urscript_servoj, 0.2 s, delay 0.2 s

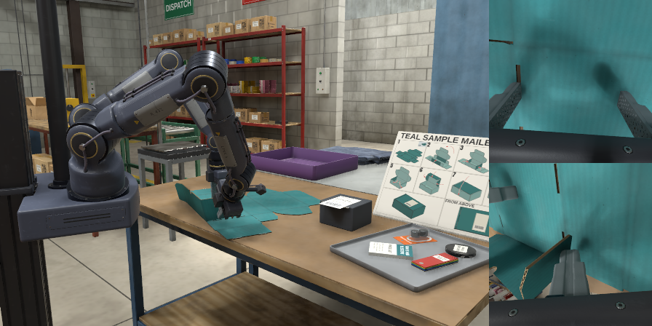R joints 29 54 15 106 20 33 -38, 416 -122 35, -4 71 -71, 1 -71 -71, 0. L joints -17 60 -10 95 -22 32 32, 482 93 15, 0 0 -100, 2 -100 0, 109. Torso joints 564. Base. Camera 22 -1326 443, 36 91 -19, 93 -37 -2
servoj([0.5088, 0.9442, 0.2599, 1.8535, 0.3470, 0.5698, -0.6673]) # right
rq_move(255) # right
servoj([-0.2971, 1.0446, -0.1660, 1.6555, -0.3878, 0.5519, 0.5644]) # left
rq_move(2) # left
set_torso([0.564])
set_base([0.000, 0.000, 0.0000])

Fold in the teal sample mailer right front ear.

servoj([0.3933, 0.9867, 0.2740, 1.8429, 0.3738, 0.5114, -0.5849]) # right
servoj([-0.2920, 1.0606, -0.1670, 1.6542, -0.3931, 0.5365, 0.5592]) # left
